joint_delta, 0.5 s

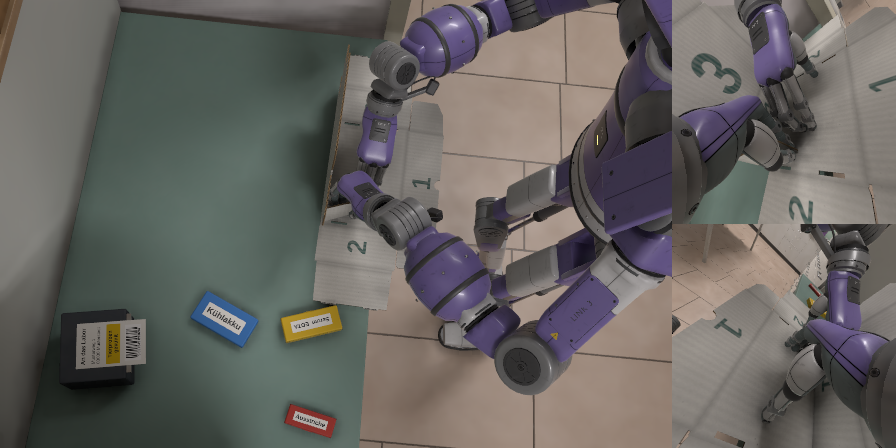R joints 31 25 -39 96 58 -66 -55, 383 -35 14, 10 2 -99, 6 100 3, 96, tips 15 -13 123, 21 106 124, 4 107 125, -12 107 122. L joints 34 36 -52 103 37 -45 -14, 422 57 23, 23 2 -97, -49 87 -10, 0, tips 17 -32 123, 21 -44 123, 4 -46 125, -13 -49 122. Torso joints 520. Base. Camera 482 586 1354, -3 -35 -94, -100 -8 6

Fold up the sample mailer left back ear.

R505492490480484496502494t502513503i501500500m501493503r500500500 L498496496477503516490500t500486496i499505497m500505498r501503499 T498 B500500500
